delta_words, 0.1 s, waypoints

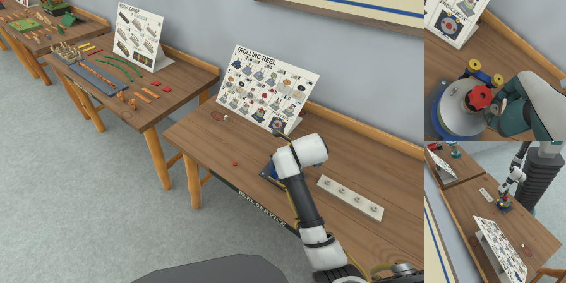R 309 595 403, -1 100 1, 72 0 70, 4, tips 15 34 124, 15 61 125, 7 45 63, -10 43 56, -22 42 51. Base. Camera 1554, 0 76 65, 100 0 0

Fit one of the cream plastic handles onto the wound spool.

R up 7 away 1 tipright 1 open 4t500497500i500503500m500500500r500500500l500500500 B500500500
